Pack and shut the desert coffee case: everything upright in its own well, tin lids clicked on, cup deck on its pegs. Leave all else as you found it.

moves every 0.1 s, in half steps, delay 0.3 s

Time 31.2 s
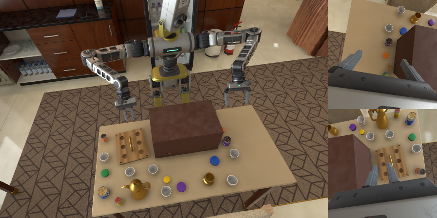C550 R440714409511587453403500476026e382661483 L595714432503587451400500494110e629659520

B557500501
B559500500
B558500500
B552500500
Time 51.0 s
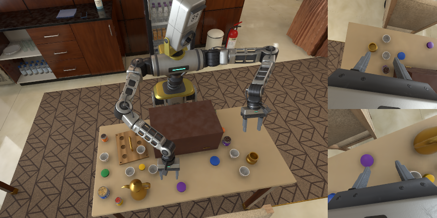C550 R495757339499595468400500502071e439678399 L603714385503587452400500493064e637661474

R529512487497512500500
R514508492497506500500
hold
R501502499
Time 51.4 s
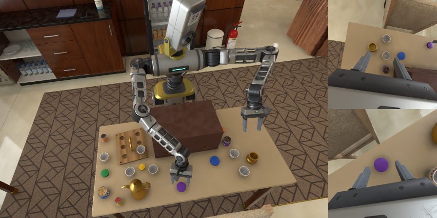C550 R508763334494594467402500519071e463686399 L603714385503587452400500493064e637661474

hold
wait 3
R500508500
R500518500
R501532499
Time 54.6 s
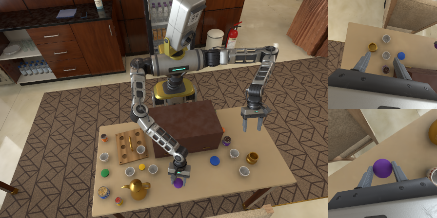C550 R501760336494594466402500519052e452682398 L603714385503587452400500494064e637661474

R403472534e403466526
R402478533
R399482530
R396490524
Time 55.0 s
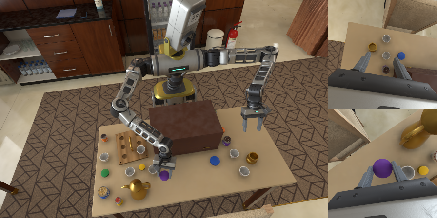C550 R483752343493594466402500520052e435675399 L603714385503587452400500494064e637661474

R395498517
R397512507
R400522496e451506538
R403534485e467508529
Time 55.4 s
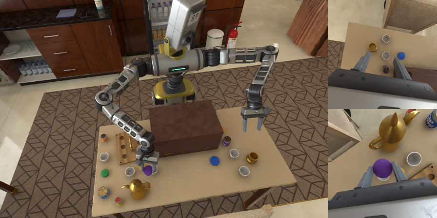C550 R462749348493594466402500520052e415671408 L603714385503587452400500494064e637661474

R409544474e481516518
R417554468e496526504 L500500500
R424556467e503528500
R437552472e509528495
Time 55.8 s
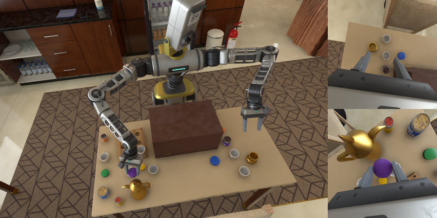C550 R440754347493594467402500520052e404672416 L603714385503587452400500493064e637661474

R451548478e511524495
R469540485
R483528491
R493516496
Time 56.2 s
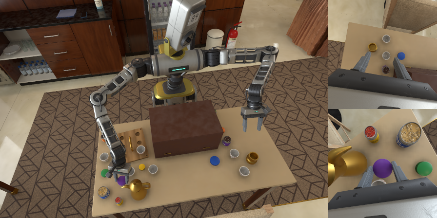C550 R424768340493594467402500520052e405679416 L603714385503587452400500493064e637661474

R499508499
hold
hold
hold
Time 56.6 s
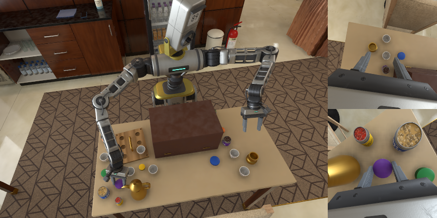C550 R422772338493594466402500520052e407682415 L603714385503587452400500493064e637661474

hold
R500508500
R500516500
R500518500
R500514500
R500508500
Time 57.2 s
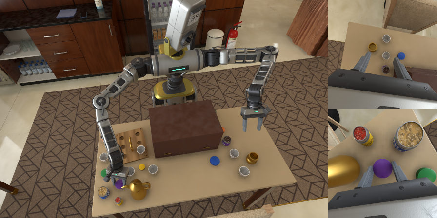C550 R422773338493594466402500520052e407683415 L603714385503587452400500493064e637661474

hold
hold
R500502500500500500514 L500500500500500500512
hold
hold
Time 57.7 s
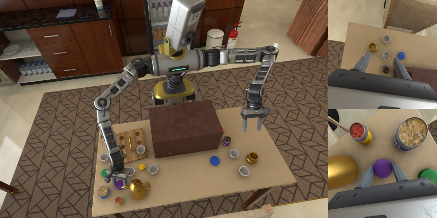C550 R422775338493594466402500520052e408684414 L603714385503587452400500494064e637661474

R500500500
R500492500 L494504497501500499500
R500478500 L486514494506502500500
R506456503499496499500 L471528489511502500500
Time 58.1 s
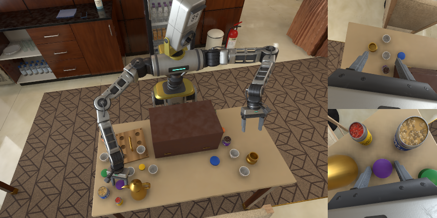C550 R422776338493594466402500520066e408684414 L603714385503587452400500494076e637661475

R515434513497492500500 L452544485517502500500
R525416523496488501500 L435556479523504501500
R535408531496484501500 L427564476525506501500
R543406536494480500500e461458540 L423568474527504502500
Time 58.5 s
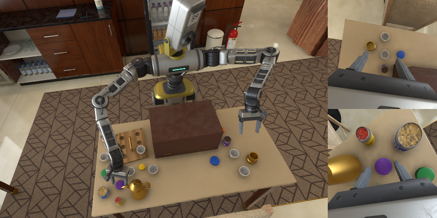C550 R422769339494594466402500518066e406681416 L598719383503590457400500495076e636660470

R546406539492478500500e466462543 L423568474527504502500
R546408542493478501500 L426570474525506501500
R546410542494478500500 L428574477524506499500
R547410541493476498500 L435578479523504501500
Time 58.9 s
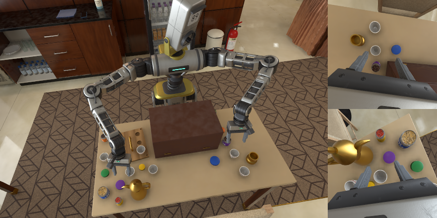C550 R432746347499591459400500503066e395670426 L581735377500597478400500498076e623660444

R546412539493478498500 L444580482520502501500
R542420535494480500500 L459576486514502500500
R536434529496484498500 L472566491508502500500e457538472
R528450523497488500500e494488511 L486552494504502499500e469526482
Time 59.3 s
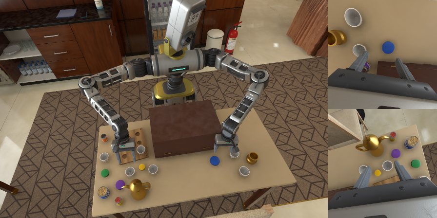C550 R441727356506589455401500487066e390666434 L567751372500600495400500501076e608669428

R518466516499490499500e497484508 L494534497
R511482509e497490506 L499518499
L501510501
L500502500
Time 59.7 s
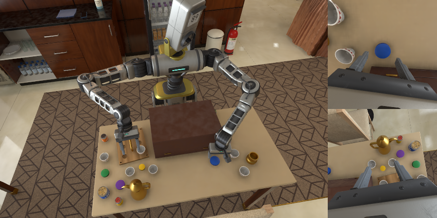C550 R447715361511587453403500477066e389664437 L562763371500600500400500503076e601676423

R500500500
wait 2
L500508500
L499518501
L500532503
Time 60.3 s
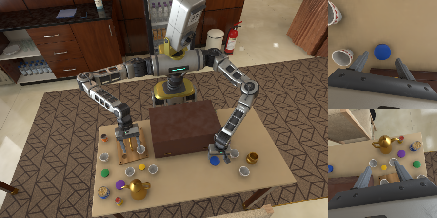C550 R448714362512588453403500477066e389664437 L562764371500600500400500503076e600677423

L500540500
L500538500
L500532500
L500524500
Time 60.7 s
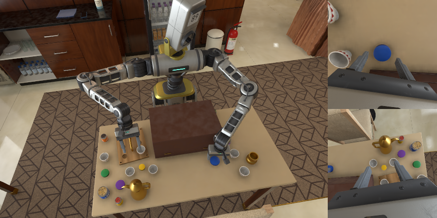C550 R448714362512588453403500477066e389664437 L562768371500600500400500503076e600679423

L500516500
L500508500
hold
hold
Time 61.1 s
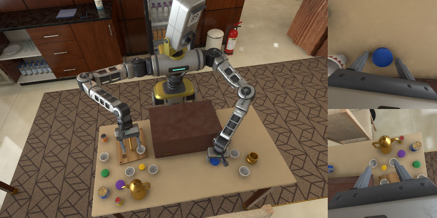C550 R448714362512588453403500477066e389664437 L562775371500600500400500503076e598683423

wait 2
L500500500500500500460
L500500500500500500460
L500500500500500500460
L500500500500500500490
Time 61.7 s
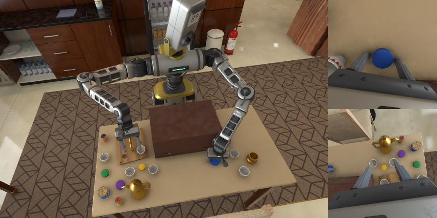C550 R448714362512588453403500477066e389664437 L562776371500600500400500503076e597684422

L500494500500500500490
L500482500500500500490
L508466500
L524448505
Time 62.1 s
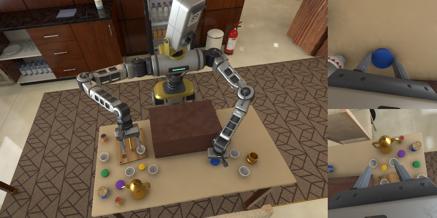C550 R448714362512588453403500477066e389664437 L562776371500600500400500503057e598684423

L545442510
L569448514
L584460519501498501500
L593470522
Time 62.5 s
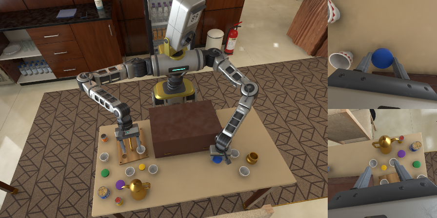C550 R448714362512588453403500477066e389664437 L567766372500600499400500503057e604677425

L593482531e555478547
L590490539
L584502550
L578512561
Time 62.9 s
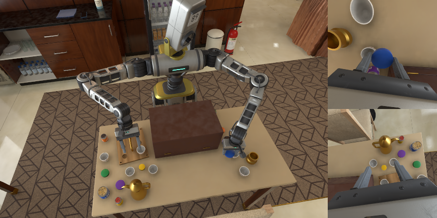C550 R448715362512588453403500477066e389664437 L587759378500600500400500502057e617672435

L568524563
L558534561
L544542552501502499500
L527546535
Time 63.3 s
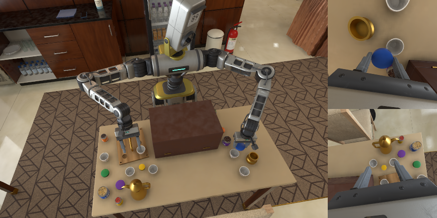C550 R448714362512588453403500477066e389664437 L603761390500600499400500502057e627672449

L515540519
L508528509
L504516502
L500508500
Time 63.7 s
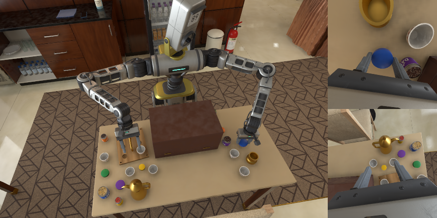C550 R448714362512588453403500477066e389664437 L610770398500600500400500503057e630674454

hold
hold
hold
hold
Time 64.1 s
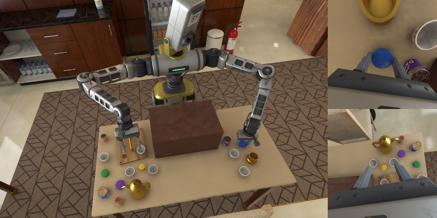C550 R448714362512588453403500477066e389664437 L610773398500600500400500503057e630676454

L500508500
L500516500
L500518500
L500514500
L500508500
hold
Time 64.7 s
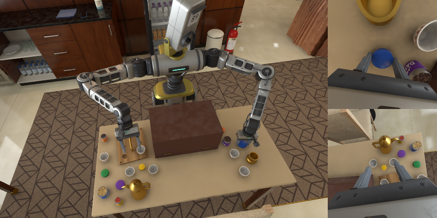C550 R448714362512588453403500477066e389664437 L611775398500600500400500503057e630677453

hold
L500502500500500500513
hold
L500502500
hold
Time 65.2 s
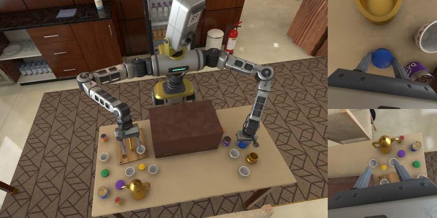C550 R448714362512588453403500477066e389664437 L611776398500600500400500503057e629678453

L499492499
L500480500
L496458504500504500500
L486436511500510497500e512462519
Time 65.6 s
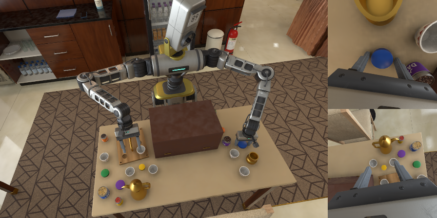C550 R448714362512588453403500477066e389664437 L610776398500600500400500503070e630678453

L475420521500516494500
L464414529502524490500
L458412534500528489500
L454412536500530489500
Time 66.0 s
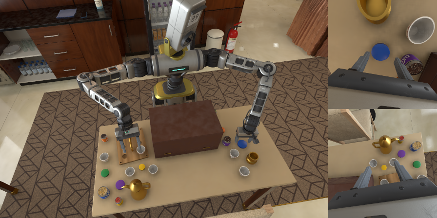C550 R448714362512588453403500477066e389664437 L608763401502600500400502509070e632671457

L452412537500532489500
L450414534499534487500
L445418530499534487500
L441424525499534487500e486460480
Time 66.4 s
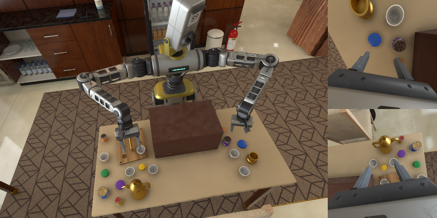C550 R448714362512588453403500477066e389664437 L598744408511599498406511531070e634664463

L437432518498534486500
L432440512495534486500
L426448504495534486500
L425452497493532487500
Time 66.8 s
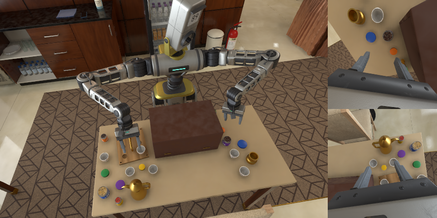C550 R448714362512588453403500477066e389663437 L585727413520598491418521553070e631656459

L421460492493532487500e438452435
L418466487490534487500e431452436
L413472481489534488500e422460436
L410476475489532488500e417468438
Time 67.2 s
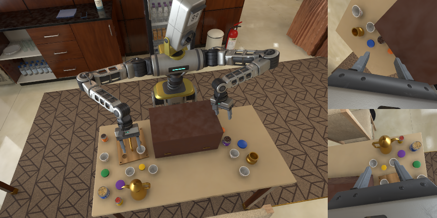C550 R448715362511588453403500477066e389663437 L569717413526594480437532570070e621647446

L410482472488532490500e411474444
L409484471486532491500
L410488472486532491500
L412492474486532491500
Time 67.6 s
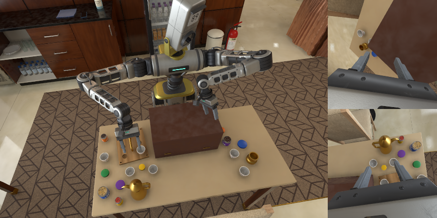C550 R448714362511588453403500477066e389664437 L550711408528590466459544580070e603639433

L421498475487528493500
L434506480490524496500
L454512486492518497500
L473516492494510500500
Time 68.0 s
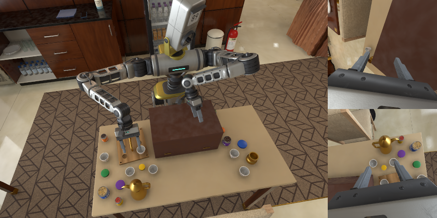C550 R448714362511588453403500477066e389663437 L531710402525584451481554582070e585637425

L489514497
hold
hold
L500500500
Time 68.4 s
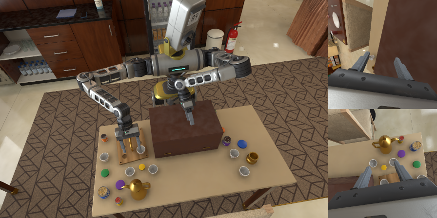C550 R448714362512588453403500477066e389663437 L524713400522581446489557581070e578639422

hold
B496500500
B486500500
B471500500
B457500500
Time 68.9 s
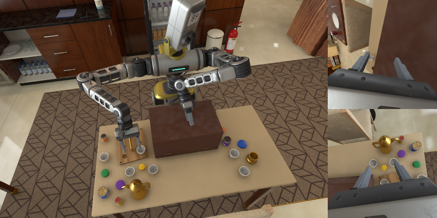C550 R448715362512588453403500477066e389663437 L524713400521581446489557581070e578639423

B447500500
B442500500
B441500500
B443500500
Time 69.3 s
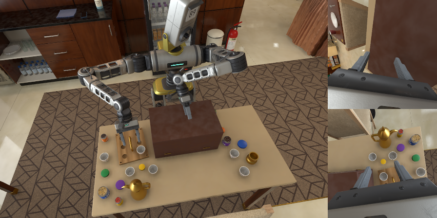C550 R445715379512588453403500477066e386663454 L522713417521581446489557581070e576639439

B450500500
B462500500
B476500500
B490500500
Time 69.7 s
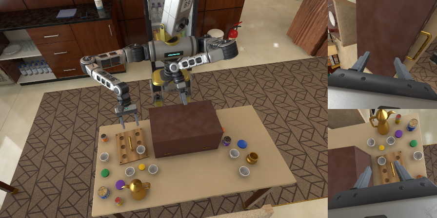C550 R441714403512587453403500477066e382663478 L518712442521581445489558581070e572639463

hold
hold
hold
hold
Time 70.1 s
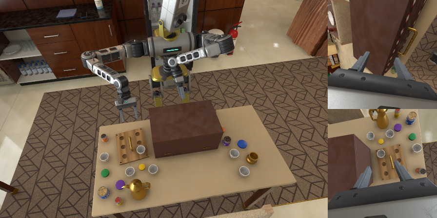C550 R441714409512588453403500477066e381663484 L517713448521581446489557581070e571639470

hold
hold
L501506510500500503460
L499514523498500504460
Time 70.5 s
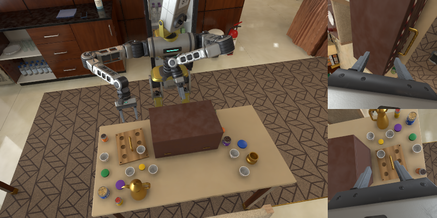C550 R441714409512588453403500477066e381663484 L517713447521581446489557581070e571639469

L499530537498502507471
L499546548498502510500
L497566549
L497582544
